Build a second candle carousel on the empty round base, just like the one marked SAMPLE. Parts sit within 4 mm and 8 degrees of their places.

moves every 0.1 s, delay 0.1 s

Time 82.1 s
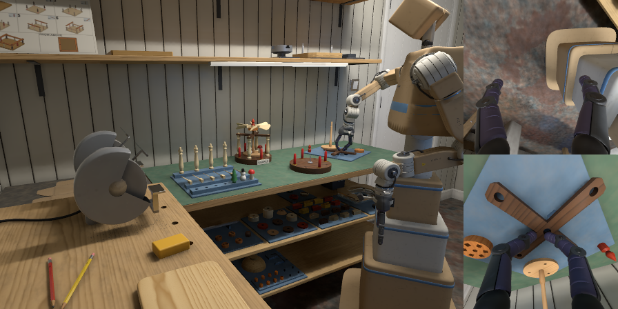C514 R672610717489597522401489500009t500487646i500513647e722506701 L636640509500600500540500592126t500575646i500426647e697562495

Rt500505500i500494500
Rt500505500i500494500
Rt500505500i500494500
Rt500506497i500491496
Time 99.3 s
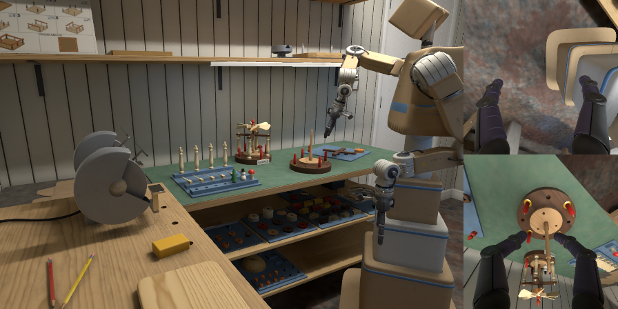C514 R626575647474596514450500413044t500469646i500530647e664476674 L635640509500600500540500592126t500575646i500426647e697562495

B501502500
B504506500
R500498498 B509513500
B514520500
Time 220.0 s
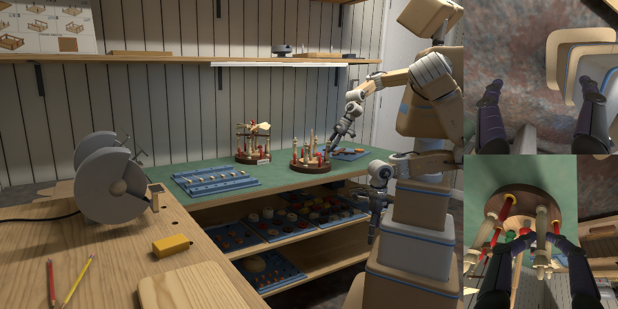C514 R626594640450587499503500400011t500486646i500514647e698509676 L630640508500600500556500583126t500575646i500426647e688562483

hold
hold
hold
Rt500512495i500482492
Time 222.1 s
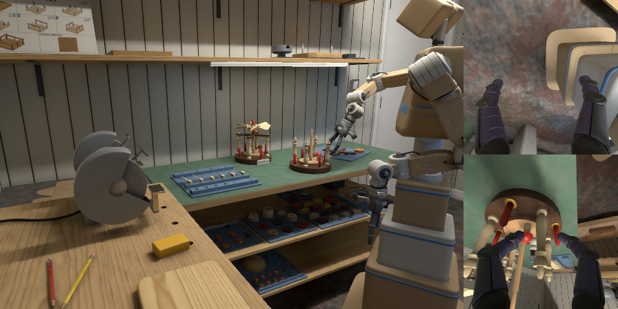C514 R630595641450587499503501400055t500464646i500536647e701509677 L630640508500600500556500583126t500575646i500426647e688562483

R534496520500499498500
R537499531500499497500e541492514
R535502540500499496500e542490512
R529503546500499495500
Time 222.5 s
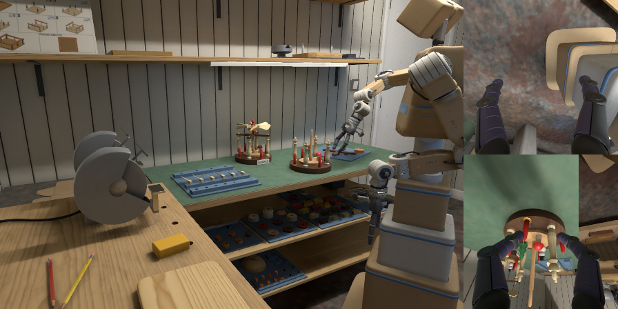C514 R645595653453589498504501400055t500464646i500536647e717506683 L630640508500600500556500583126t500575646i500426647e688562484

R524504548500499495500
R522504549500499494500
R521503550501499494500
R519502549501499495500
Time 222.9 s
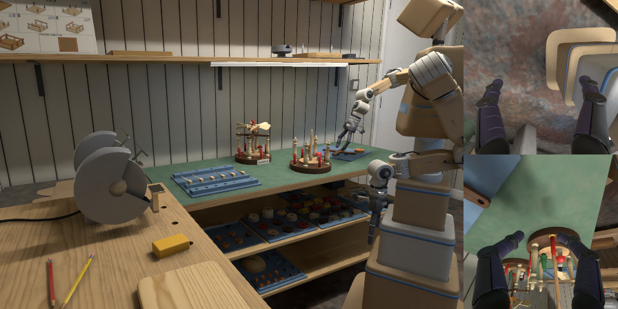C514 R654597674460592498506500400055t500464646i500536647e729504684 L630640508500600500556500583126t500575646i500426647e688562484

R519501550501499495500
R518500550501499495500
R517500550501500495500e495495501
R517500551501500495500
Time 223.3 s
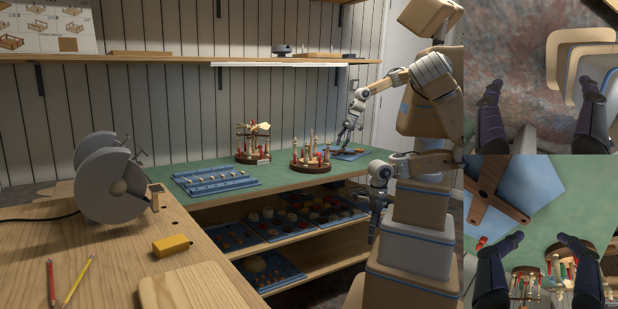C514 R662598695467594497507500400055t500464646i500536647e731503684 L630640508500600500556500583126t500575646i500426647e688562484

R517500548501499495500
R519502546501499496500
R517503537501500497500
R514502527
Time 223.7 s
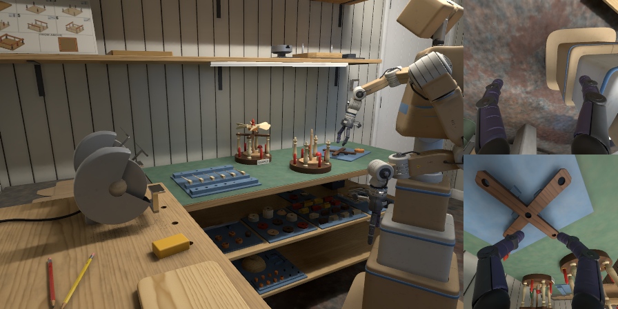C514 R670599714472596497508499400055t500464646i500536647e726503684 L630640508500600500556500583126t500575646i500426647e688562483

R508501515
hold
R501499500
hold
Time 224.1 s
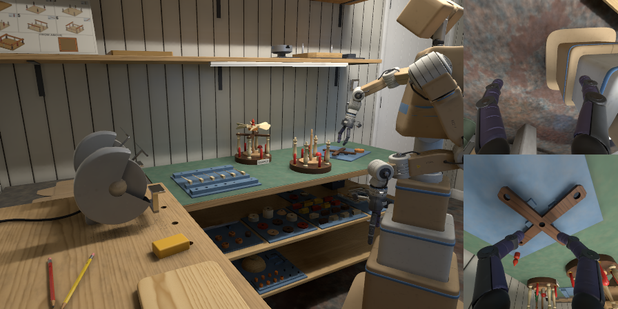C514 R672600718473596498508500400055t500464646i500536647e725504684 L630640508500600500556500583126t500575646i500426647e688562484

hold
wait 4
R498506498500498500500
R496514497500497500500
R494521497500496500500
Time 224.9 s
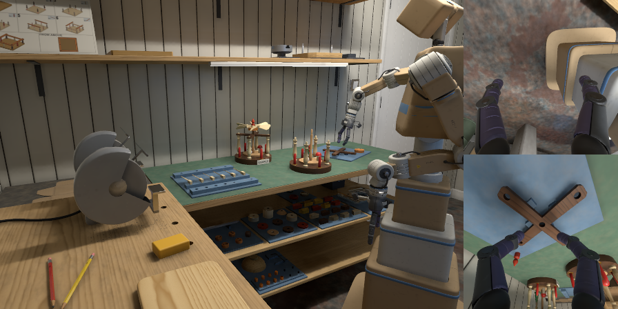C514 R671602718473596497510500400055t500464646i500536647e723506684 L630640508500600500556500583126t500575646i500426647e688562484

R495524497501496501500
R496523497
R498518498
R498509498500500500500
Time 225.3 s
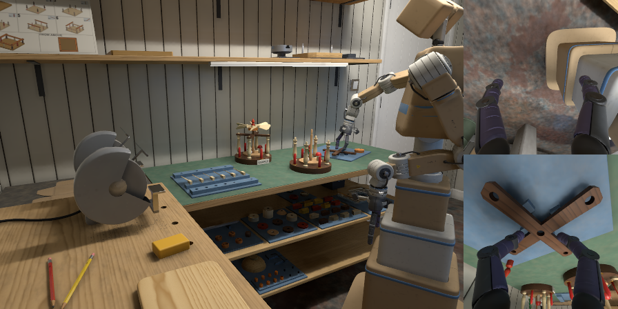C514 R669612717472596496514500401055t500464646i500536647e717513682 L630640508500600500556500583126t500575646i500426647e688562483

hold
hold
hold
hold
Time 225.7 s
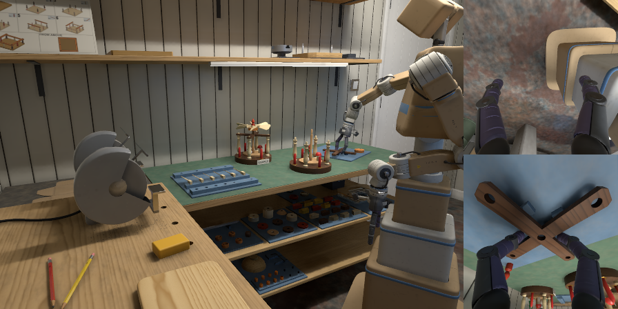C514 R669613717472596497514501401055t500464646i500536647e717514682 L630640508500600500556500583126t500575646i500426647e688562483

R500502497t500504501i500495500
R500504496
Rt500504501i500495500
Rt500505500i500494499
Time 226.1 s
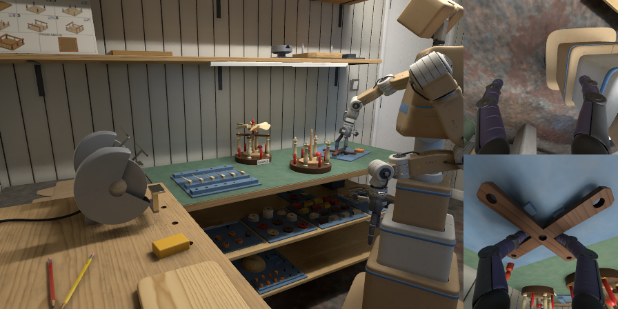C514 R669613718472596498513502401049t500466646i500532647e717514682 L630640508500600500556500583126t500575646i500426647e688562483

Rt500505500i500494500
hold
Ri500499500
Ri500500499
hold
Rt500505499i500491498
Rt500506499i500489498
Rt500507499i500487498
Rt500509499i500487497
Rt500510499i500486497
Rt500511498i500485496
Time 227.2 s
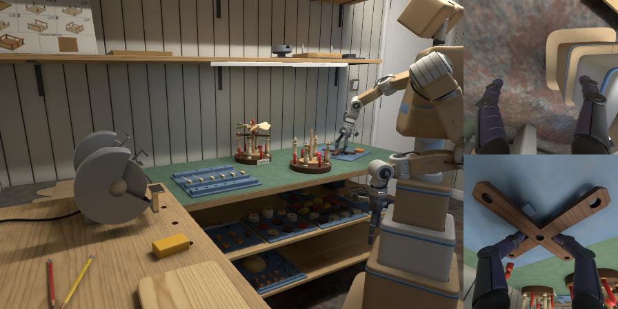C514 R669613718472596498514502401045t500466645i500528646e717514682 L630640508500600500556500583126t500575646i500426647e688562483

Rt500512498i500483495
Rt500513498i500482495
Rt500514498i500481495
Rt500515498i500480494
Rt500516497i500478493
hold
Rt500517497i500476492
Rt500517496i500475491
Rt500517496i500474491
